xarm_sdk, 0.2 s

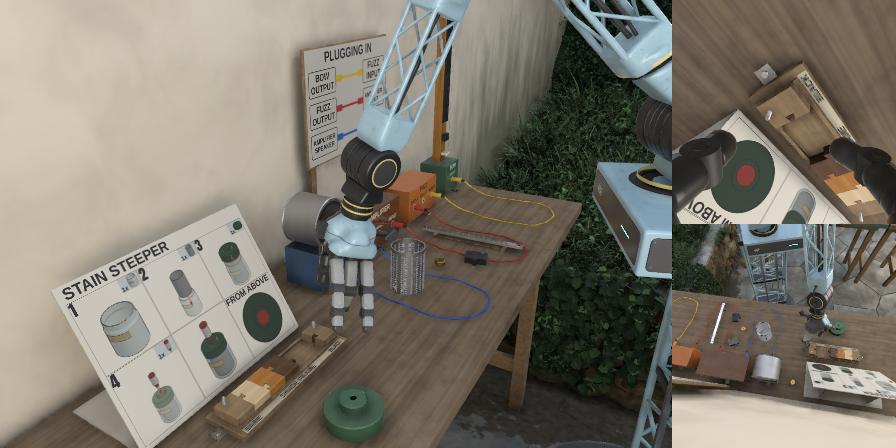R 687 152 129, 29 3 -96, -49 86 -12, 75, tips 0 -51 176, 30 123 159, 0 48 178, -30 124 157. Camera 452 1069 690, 21 -89 -40, -97 -22 -3
arm.set_servo_cartesian([687.1, 152.1, 129.1, -172.8, 15.1, -148.4])
arm.set_gripper_position(421)
arm.move_thumb(0.0, -50.5, 175.7)
arm.move_index(30.3, 122.9, 158.7)
arm.move_middle(0.0, 48.1, 177.8)
arm.move_ring(-30.3, 124.2, 157.2)

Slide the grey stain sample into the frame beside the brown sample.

arm.set_servo_cartesian([670.9, 120.2, 145.2, -173.6, 20.1, -161.1])
arm.set_gripper_position(423)
arm.move_thumb(0.0, -50.1, 175.6)
arm.move_index(30.3, 124.9, 156.7)
arm.move_middle(0.0, 48.3, 177.6)
arm.move_ring(-30.3, 124.5, 156.8)
